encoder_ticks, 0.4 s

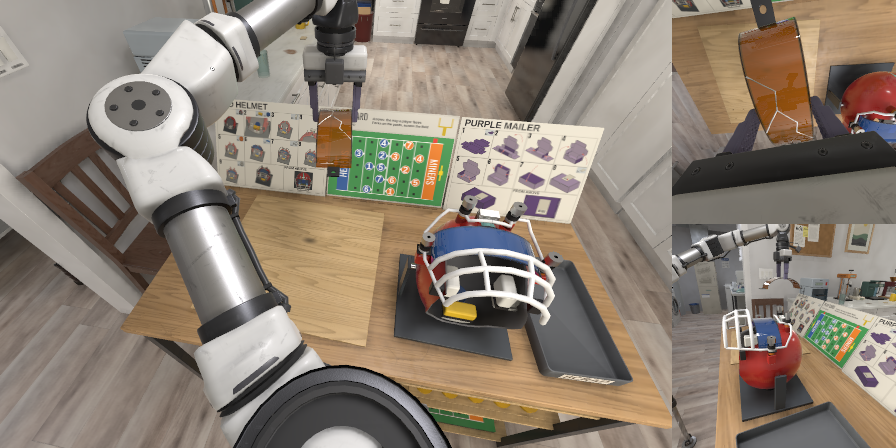R joints -43 115 83 73 68 103 -35, 808 35 416, 0 0 -100, 2 -100 0, 69. Torso joints 690. Base. Head 3 48. Camera 249 4 700, 67 4 -74, 5 -100 0
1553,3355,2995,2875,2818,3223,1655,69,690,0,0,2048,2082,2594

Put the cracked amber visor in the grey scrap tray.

1553,3355,2995,2875,2818,3223,1655,59,690,-25,-65,2039,2081,2593
